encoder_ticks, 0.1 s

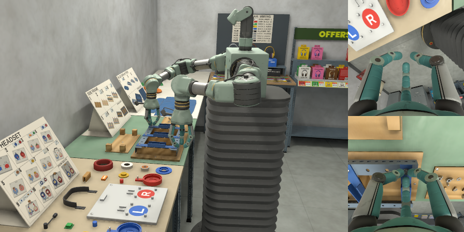R joints 76 39 -94 94 -130 94 -27, 512 -212 71, 0 0 -100, -57 -82 0, 10, tips 0 -13 147, 11 6 147, -11 7 147. L joints 106 87 -111 131 -125 103 -78, 315 411 187, 0 0 -100, 0 -100 0, 21, tips 0 19 146, 16 -9 147, -16 -9 147. Torso joints 432. Base. Camera 276 1729 702, 5 -96 -29, -100 -6 1
2915,2490,981,3113,573,3113,1742,10,0,-13,147,11,6,147,-11,7,147,3250,3035,788,3534,625,3223,1155,21,0,19,146,16,-9,147,-16,-9,147,432,0,0,2048

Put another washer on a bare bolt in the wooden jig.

2942,2516,982,3148,584,3136,1737,18,0,-17,147,15,9,147,-15,9,147,3250,3035,788,3535,625,3223,1156,21,0,19,147,16,-9,147,-16,-9,147,432,0,0,2048
